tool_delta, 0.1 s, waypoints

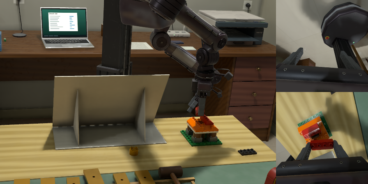R 279 595 1483, 0 100 0, -12 -1 -99, 62. L 335 829 2084, -50 87 -1, -17 -10 -98, 110. Base. Camera 1472, 2 34 94, 100 -6 0

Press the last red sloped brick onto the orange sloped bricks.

R503476512501501459490 L501500500500500501500 B500500500
